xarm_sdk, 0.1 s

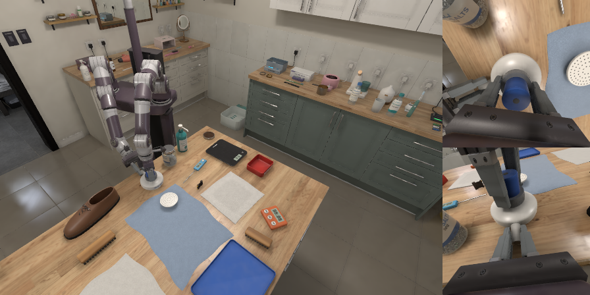R 459 247 28, 35 79 -50, 91 -41 0, 21. L 494 325 70, 0 0 -100, 76 65 0, 60. Base. Camera 1187 881 960, -74 -19 -65, -28 96 3
right.set_servo_cartesian([458.8, 247.2, 27.6, -179.6, -59.9, 65.4])
right.set_gripper_position(187)
left.set_servo_cartesian([493.6, 324.7, 69.7, 180.0, -0.2, 130.5])
left.set_gripper_position(545)
base.move(0.0, 0.0, 0.0)

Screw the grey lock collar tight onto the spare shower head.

right.set_servo_cartesian([458.1, 247.2, 27.3, -179.9, -60.0, 66.0])
right.set_gripper_position(0)
left.set_servo_cartesian([493.0, 324.6, 69.4, 180.5, 0.4, 102.5])
left.set_gripper_position(456)
base.move(0.2, 0.0, 0.0)
